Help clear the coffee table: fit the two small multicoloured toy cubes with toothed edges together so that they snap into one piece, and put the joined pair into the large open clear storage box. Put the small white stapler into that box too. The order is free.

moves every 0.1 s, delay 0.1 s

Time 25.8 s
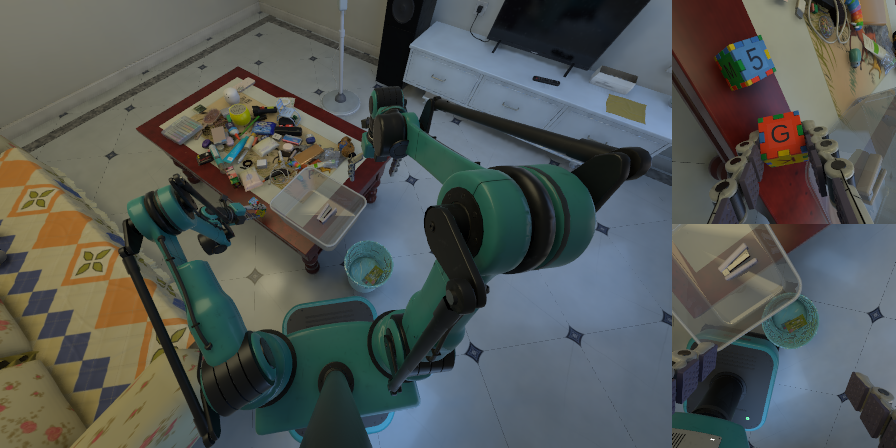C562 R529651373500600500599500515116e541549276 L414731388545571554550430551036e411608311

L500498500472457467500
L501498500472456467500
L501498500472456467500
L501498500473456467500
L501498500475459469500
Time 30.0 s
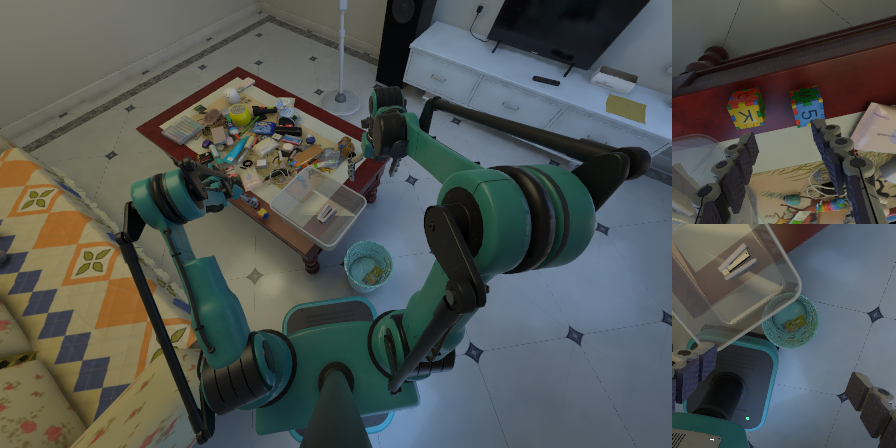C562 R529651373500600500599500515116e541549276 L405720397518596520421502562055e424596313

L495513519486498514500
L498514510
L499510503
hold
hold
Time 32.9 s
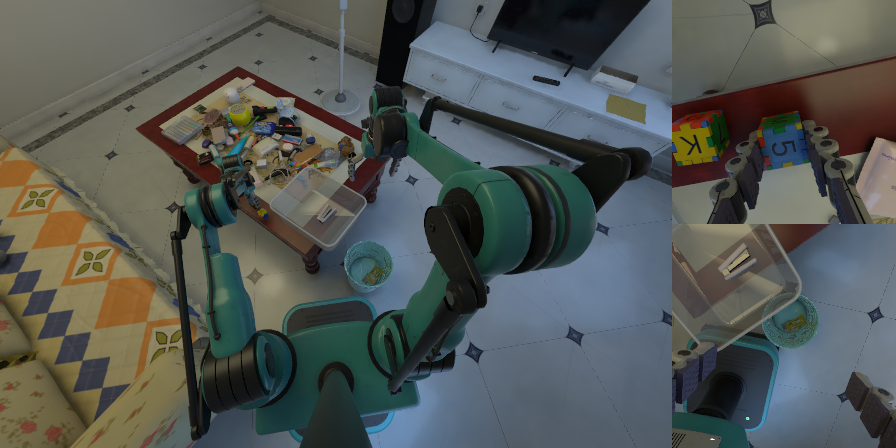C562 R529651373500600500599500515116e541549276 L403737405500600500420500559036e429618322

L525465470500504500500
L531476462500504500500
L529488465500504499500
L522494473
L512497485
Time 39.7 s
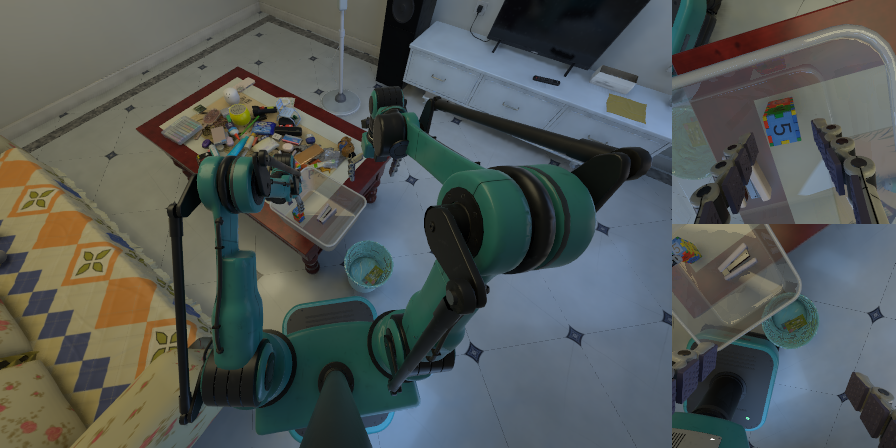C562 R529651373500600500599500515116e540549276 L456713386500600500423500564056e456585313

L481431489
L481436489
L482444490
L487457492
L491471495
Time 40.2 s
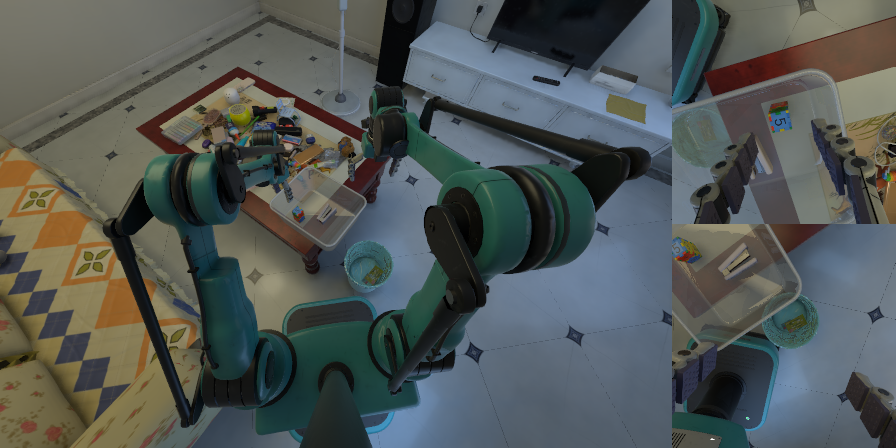C562 R529651373500600500599500515116e540549276 L449686382500600500423500564056e453567298

L495484497
hold
hold
hold
hold
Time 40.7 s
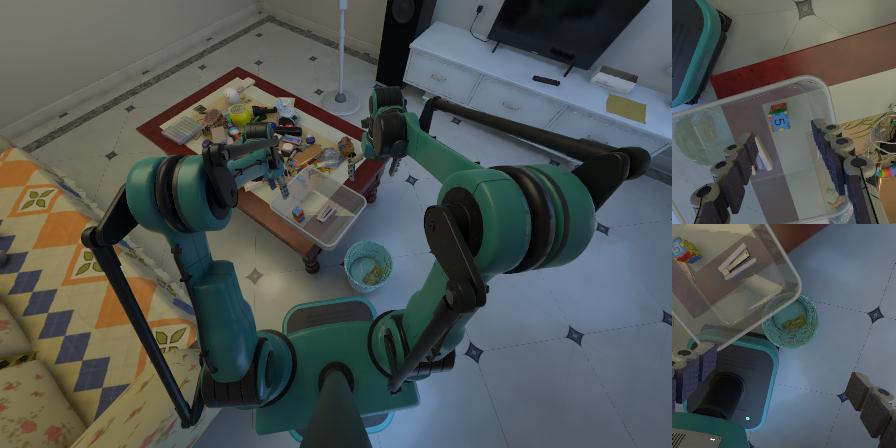C562 R529651373500600500599500515116e540549276 L447681381500600500423500564056e452564293

hold
hold
hold
hold
hold
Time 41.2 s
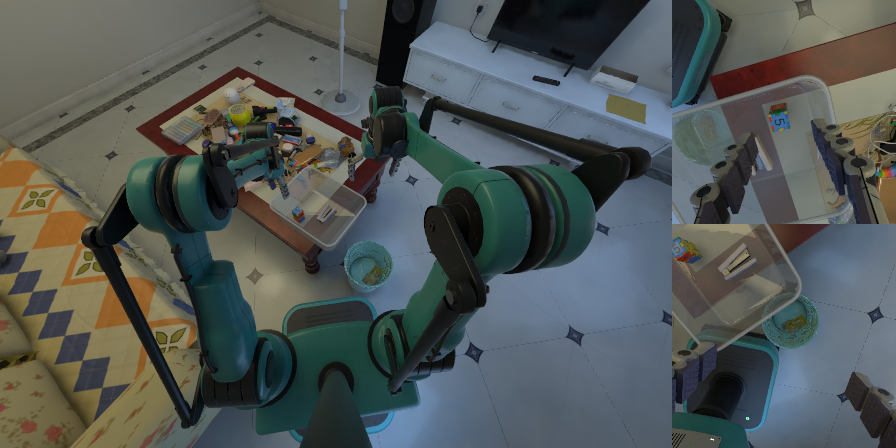C562 R529651373500600500599500515116e540549276 L447681381500600500423500564056e452564293

done
